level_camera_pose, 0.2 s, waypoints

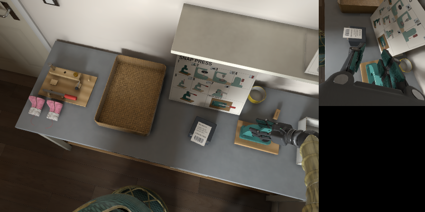R 465 1102 313, -53 72 44, 64 1 76, 44. Base. Camera 1370, 1 94 35, 100 -1 0
R616775328447572544564501576044 B500500500

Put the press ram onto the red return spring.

R604780328456576548574501567044
